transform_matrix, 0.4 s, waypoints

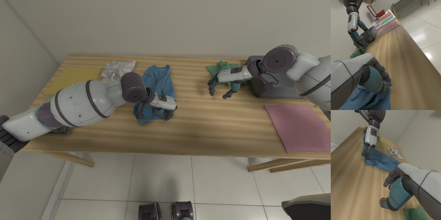R 584 -305 906, 1 0 -100, 50 87 1, 40, tips 21 28 153, 30 88 154, 5 89 154. L 515 -33 836, 0 1 -100, -19 98 1, 0, tips 20 -46 154, 32 -62 155, 6 -61 155. Base. Head -5 57. Camera 203 -5 1385, 54 -4 -84, -8 -100 0
right matrix: -0.865 0.501 0.011 0.584 0.501 0.865 0.002 -0.305 -0.009 0.007 -1.000 0.906; gripper: 0.040; thumb: 0.021 0.028 0.153; index: 0.030 0.088 0.154; middle: 0.005 0.089 0.154
left matrix: -0.982 -0.191 0.002 0.515 -0.191 0.981 0.008 -0.033 -0.003 0.007 -1.000 0.836; gripper: 0.000; thumb: 0.020 -0.046 0.154; index: 0.032 -0.062 0.155; middle: 0.006 -0.061 0.155
base: 0.000 0.000 0.000
head: -0.080 1.000

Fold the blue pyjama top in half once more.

right matrix: -0.865 0.501 0.011 0.584 0.501 0.865 0.001 -0.305 -0.009 0.007 -1.000 0.906; thumb: 0.022 0.028 0.153
left matrix: -0.982 -0.191 0.001 0.549 -0.191 0.982 0.007 -0.022 -0.003 0.007 -1.000 0.852; thumb: 0.025 -0.077 0.141; index: 0.028 -0.042 0.146; middle: 0.007 -0.051 0.149
head: -0.077 1.000
